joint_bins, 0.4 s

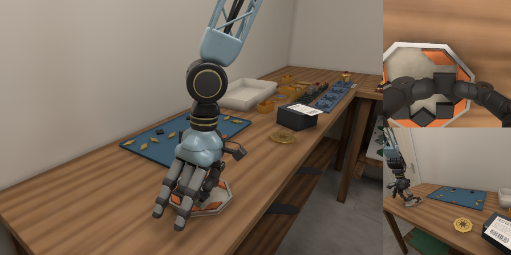R joints -14 48 6 109 -2 20 -50, 654 215 36, 2 7 -100, 35 93 8, 22, tips 0 -27 158, 30 114 166, 0 18 160, -30 114 166. Torso joints 578. Camera 515 715 445, 28 -87 -41, -96 -30 -2

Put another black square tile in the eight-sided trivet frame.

128 129 130 128 128 127 130 11 128 128 128 128 128 128 128 128 128 128 128 128 128
